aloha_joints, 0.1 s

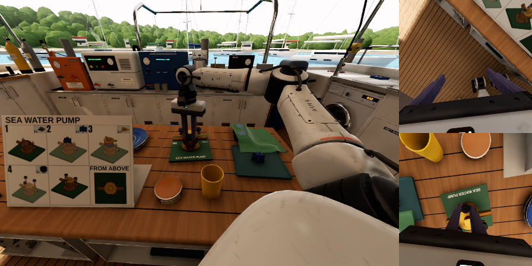R joints 116 56 -114 82 -76 91 87, 506 -390 108, 0 0 -100, 90 44 0, 25. L joints 115 49 -100 95 -73 98 -134, 469 260 160, 0 0 -100, 0 -100 0, 128. Torso joints 217. Base. Head -46 33. Camera 131 -64 447, 58 -61 -54, -72 -69 0
[2.008, 0.849, -1.737, 1.659, -1.270, 1.709, -2.334, 1.00, 2.031, 0.977, -1.986, 1.424, -1.319, 1.586, 1.511, 0.19, 0.217, 0.000, 0.000, 0.000, -0.804, 0.571]

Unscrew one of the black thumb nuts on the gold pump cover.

[2.007, 0.849, -1.737, 1.658, -1.270, 1.709, -2.335, 1.00, 2.000, 0.980, -1.941, 1.420, -1.340, 1.602, 1.035, 0.00, 0.217, 0.000, 0.000, 0.000, -0.804, 0.571]
